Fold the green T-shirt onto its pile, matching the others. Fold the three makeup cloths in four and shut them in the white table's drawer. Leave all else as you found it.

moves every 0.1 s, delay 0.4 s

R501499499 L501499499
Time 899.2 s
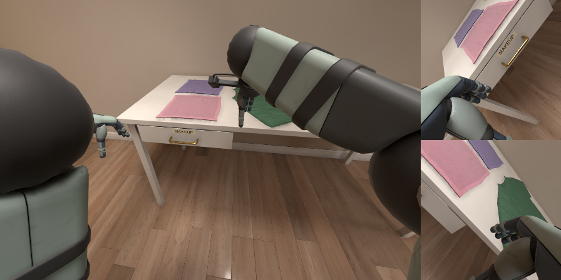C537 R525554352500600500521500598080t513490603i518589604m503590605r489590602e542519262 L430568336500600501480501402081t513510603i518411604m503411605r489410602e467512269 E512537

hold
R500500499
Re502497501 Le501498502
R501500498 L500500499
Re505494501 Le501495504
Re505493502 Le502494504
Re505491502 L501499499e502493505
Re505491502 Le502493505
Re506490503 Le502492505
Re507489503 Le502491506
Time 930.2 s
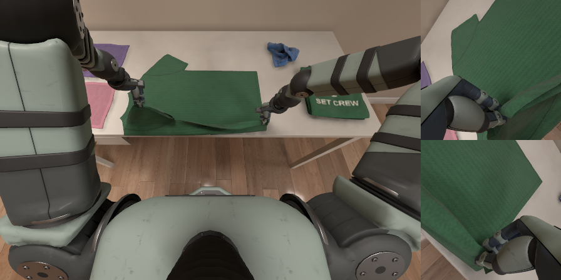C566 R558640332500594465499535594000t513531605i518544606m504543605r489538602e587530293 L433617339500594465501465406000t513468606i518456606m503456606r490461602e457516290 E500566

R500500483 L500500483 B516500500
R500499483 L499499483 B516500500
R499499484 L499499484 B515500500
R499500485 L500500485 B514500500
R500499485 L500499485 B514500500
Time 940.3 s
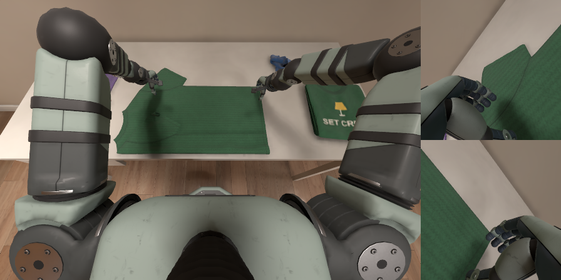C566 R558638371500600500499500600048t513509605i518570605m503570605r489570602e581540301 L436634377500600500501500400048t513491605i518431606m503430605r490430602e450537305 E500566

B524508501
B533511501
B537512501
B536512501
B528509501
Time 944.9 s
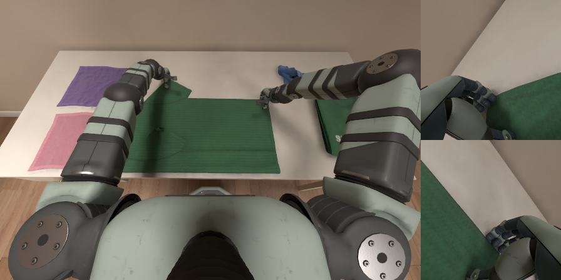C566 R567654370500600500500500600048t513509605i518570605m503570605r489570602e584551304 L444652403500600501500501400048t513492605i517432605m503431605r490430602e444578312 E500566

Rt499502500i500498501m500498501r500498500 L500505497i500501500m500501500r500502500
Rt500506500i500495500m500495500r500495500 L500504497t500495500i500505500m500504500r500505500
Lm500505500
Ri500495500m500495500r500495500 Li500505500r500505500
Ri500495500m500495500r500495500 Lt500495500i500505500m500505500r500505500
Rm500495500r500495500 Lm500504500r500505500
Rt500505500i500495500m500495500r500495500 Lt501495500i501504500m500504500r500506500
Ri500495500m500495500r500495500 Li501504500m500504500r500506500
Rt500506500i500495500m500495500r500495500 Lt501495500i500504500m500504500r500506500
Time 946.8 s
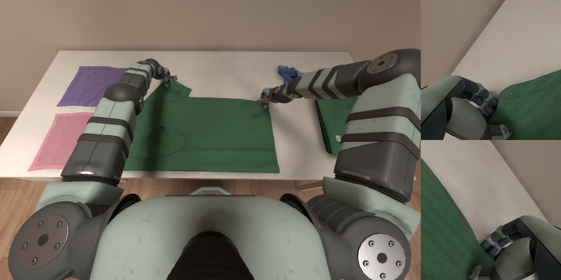C566 R567654369500600499500501600022t512515605i518550606m503550605r489549602e584551303 L444652403500600501500501400024t513482604i518443605m503447605r490453602e444578311 E500566

Rt500508500i500494498m500495500r501495500 Lt500494500i500504500m500505500
Rt500504499m500495500 Lt500494500i500504500m500505500
Rt501513497i499494498m500497499 Lt500493500i500504501m500505500
Rt503527490i498488494m501494496 Lt500492500i500504501m500505500
Rt505538482i497481490m501492494 Lt500492499i500505500m500505500
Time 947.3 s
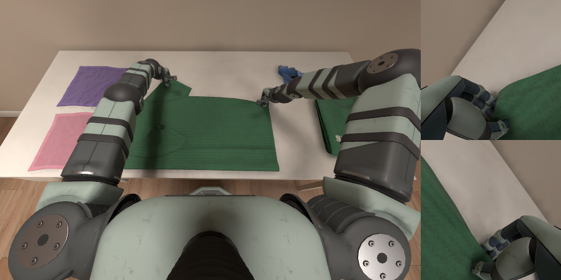C566 R567654370500600500500500600009t512521605i518542606m503543605r489541602e584550304 L444652403500600501500501400013t513477605i517449605m503454605r490460603e444578311 E500566

Rt506538479i497480488m501491494 Lt500491499i500507499
Lt500494499i500507498
Rt506539479i496479487m501489494 Lt500495499i500506498
Lt501485496i500506498m501504498
Rt506539479 Lt503471488i499513494m501508495
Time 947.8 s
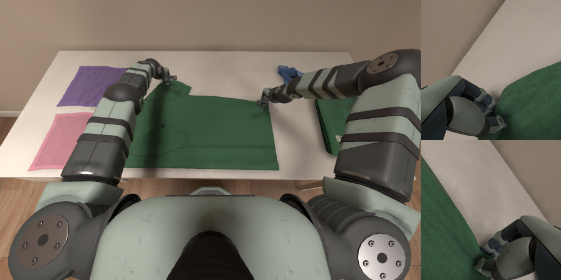C566 R567654370500600500500500600000t512526604i518539604m504539604r490539602e584551304 L444652403500600501500501400002t513472606i517455606m503460606r490462603e444578311 E500566

Rm502488494 Lt505460477i498520489m502512492
Lt506458475i498522488m501513492
Rt506540478
hold
Li498522488
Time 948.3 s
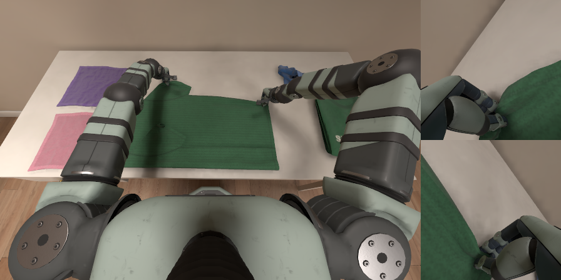C566 R567654370500600500500500600000t512526604i518539605m503539605r490539602e584551304 L444652403500600501500501400000t513470606i515458605m505460606r490462603e444578312 E500566

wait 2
R500501499501500500500 L500501497500500500500
R500498498 L500494496501500500500
R500494498502500500500 L500485496502500500500
R500490497503500500500m502488493 L501474495503500500500
R500487495504500500500 L501470492504500500500
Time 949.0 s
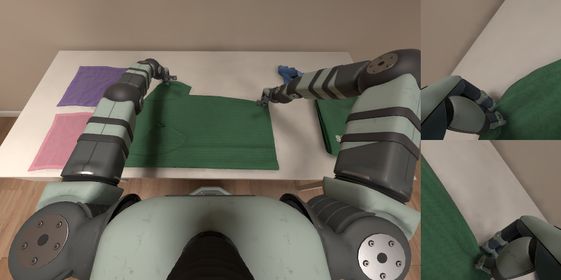C566 R567654369500600500500500600000t512526604i518539605m503538605r490539602e585550303 L444652403500600501500501400000t514469605i518458605m503462606r490462603e444577311 E500566

R500486495505500500500 L500469490504500500500
R500489494504500500500 L500472487504501500500
R500490494504500500500 L499474485504500500500
R500491494504500500500t506540478 L500475482504500500500
R499491493504500500500 L500476480503500500500
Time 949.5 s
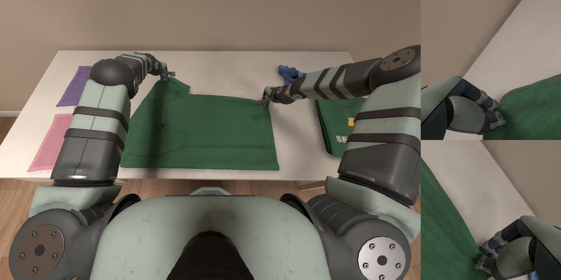C566 R567649368500600506500494600000t512527605i518539605m503539606r490539602e587546300 L444640400500600506501506400000t514469605i518458605m503462606r490462603e448558311 E500566

R499492492503500500500 L500478479503500500500
R500492492503500500500 L500480478503500500500
R500492491504500500500 L500481476503500500500
R500493490504500500500 L500482475504500500500
R500494490503500500500 L500484474504500500500e509480487
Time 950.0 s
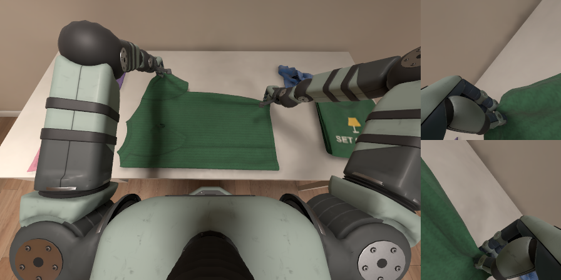C566 R567644365500599513500487599000t512527605i518540605m503539606r490539602e590543297 L444627391500599513500513401000t514469605i518458605m503462606r490462603e452539305 E500566

R500494490503500500500 L500486473503500500500e509482487
R499494491504500500500 L500488472503500500500e506483487
R499495490504500500500 L499489472503500500500e505484487
R499496489503500500500 L499490471503500500500e498484487
R500496489503500500500 L500492471503500500500e490483487
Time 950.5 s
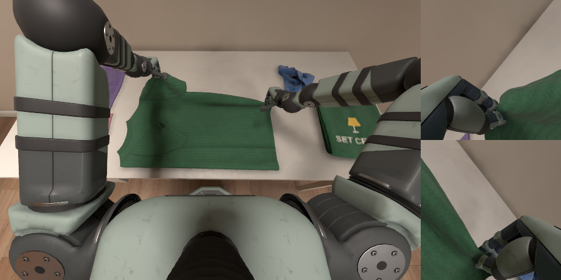C566 R567641361500598519500481598000t512527605i518540605m503539606r490539602e593540294 L444618378500598520500520402000t514469605i518458605m503462606r490462603e457526297 E500566

R500497489503500500500e509503495 L500494470503501499500e492486488
R500497490503500500500 L499495470503501500500e498489489
R499498491503500500500 L500496474503500500500e501492491
R500499493503500500500 L500498480
R500499495 L499499488
